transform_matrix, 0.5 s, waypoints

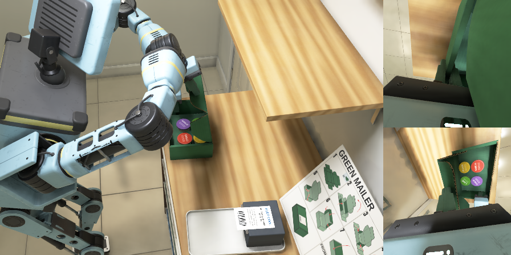R 534 16 263, 46 -3 -89, -89 5 -46, 0. L 488 175 39, 7 0 -100, -7 -100 -1, 9. Base. Camera 325 -985 1188, 13 67 -73, 98 -18 1
right matrix: -0.056 -0.885 0.461 0.534 -0.998 0.049 -0.028 0.016 0.002 -0.462 -0.887 0.263; gripper: 0.000
left matrix: 0.995 -0.068 0.068 0.488 -0.068 -0.998 0.001 0.175 0.067 -0.006 -0.998 0.039; gripper: 0.009
base: 0.000 0.000 0.000

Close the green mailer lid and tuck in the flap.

right matrix: -0.055 -0.867 0.495 0.524 -0.998 0.051 -0.023 0.019 -0.005 -0.495 -0.869 0.248
left matrix: 0.997 -0.054 0.058 0.489 -0.054 -0.999 0.002 0.175 0.058 -0.005 -0.998 0.034; gripper: 0.000
